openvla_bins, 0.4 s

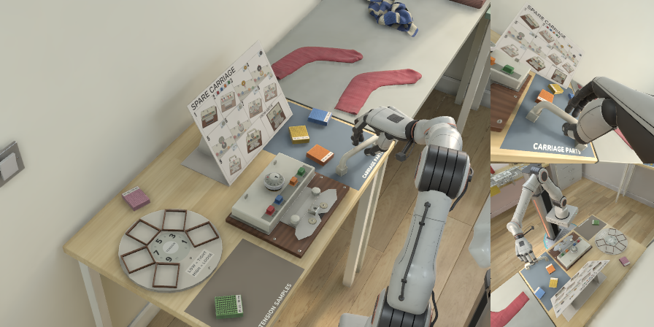R 365 -58 1953, -26 45 85, -59 -77 23, 23, tips 22 44 177, 34 87 178, 9 89 178, -14 57 94, -30 55 84. Base. Camera 1391, 1 -72 -70

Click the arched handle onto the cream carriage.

128 128 128 128 128 128 24 127 129 128 128 127 128 128 122 128 128 128 128 128 128 128 128 128 128
